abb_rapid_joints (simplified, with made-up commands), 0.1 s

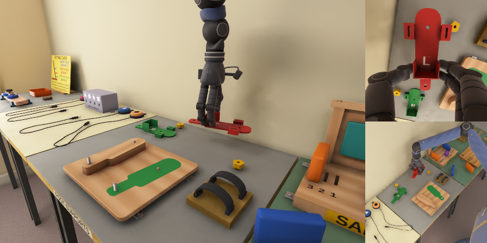R joints 109 44 -124 89 -69 13 -42, 841 -402 900, 1 0 -100, -100 8 -1, 52, tips 0 -38 176, 15 36 178, -15 37 178. Torso joints 669. Camera 204 -547 1112, 88 34 -34, 36 -93 0
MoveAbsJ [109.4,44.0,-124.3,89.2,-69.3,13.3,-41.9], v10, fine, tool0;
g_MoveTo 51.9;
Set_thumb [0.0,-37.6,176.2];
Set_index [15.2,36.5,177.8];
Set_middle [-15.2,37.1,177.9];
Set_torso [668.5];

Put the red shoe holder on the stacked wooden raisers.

MoveAbsJ [111.5,43.9,-124.2,96.4,-69.9,12.4,-49.8], v300, fine, tool0;
g_MoveTo 36.9;
Set_thumb [0.0,-17.6,171.1];
Set_index [15.2,20.6,173.9];
Set_middle [-15.2,21.3,174.1];
